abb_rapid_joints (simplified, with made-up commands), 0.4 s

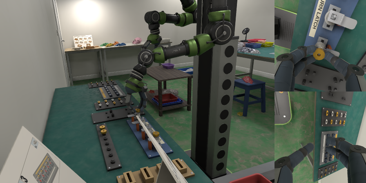R joints -9 -46 143 0 -108 2, 224 -198 249, 47 7 -88, 87 12 48, 26, tips 0 -22 145, 12 21 147, -12 21 147. L joints -14 -11 91 -22 -48 -144, 432 163 70, -3 1 -100, 98 21 -3, 16, tips 0 16 145, 12 -17 147, -12 -16 146. Torso joints 830. Base. Camera 706 1007 450, -30 -90 -31, -94 33 -6
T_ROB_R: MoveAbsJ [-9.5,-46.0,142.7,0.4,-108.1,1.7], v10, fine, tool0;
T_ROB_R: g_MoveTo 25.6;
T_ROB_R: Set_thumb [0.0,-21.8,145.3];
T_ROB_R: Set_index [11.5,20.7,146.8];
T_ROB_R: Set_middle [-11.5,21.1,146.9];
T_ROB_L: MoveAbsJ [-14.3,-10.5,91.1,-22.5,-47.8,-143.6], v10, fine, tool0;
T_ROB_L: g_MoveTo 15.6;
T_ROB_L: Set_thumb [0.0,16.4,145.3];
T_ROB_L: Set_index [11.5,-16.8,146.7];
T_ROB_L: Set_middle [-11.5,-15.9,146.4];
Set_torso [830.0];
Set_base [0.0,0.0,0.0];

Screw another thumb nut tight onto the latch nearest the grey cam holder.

T_ROB_R: g_MoveTo 25.5;
T_ROB_R: Set_index [11.5,20.4,146.7];
T_ROB_R: Set_middle [-11.5,20.8,146.9];
T_ROB_L: MoveAbsJ [-10.7,-11.8,92.1,-6.9,-41.9,-169.0], v200, fine, tool0;
T_ROB_L: g_MoveTo 0.6;
T_ROB_L: Set_thumb [0.0,7.8,142.4];
T_ROB_L: Set_index [11.5,-9.6,143.8];
T_ROB_L: Set_middle [-11.5,-9.9,144.2];
